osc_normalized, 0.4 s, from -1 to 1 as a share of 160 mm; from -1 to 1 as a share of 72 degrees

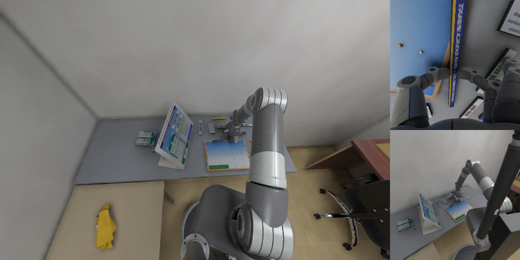R 653 109 23, 4 4 -100, 77 64 6, 12, tips 0 -22 158, 30 109 169, 0 14 159, -30 109 169. Base. Camera 8 181 988, 53 19 -83, 33 -94 0

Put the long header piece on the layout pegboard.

[-0.003, 0.000, 0.077, 0.000, 0.000, 0.000, 1.00, 0.000, 0.008, -0.002, 0.000, 0.000, 0.000, 0.000, 0.000, 0.000, 0.000, 0.000, 0.000, 0.000, 0.000, 0.000]
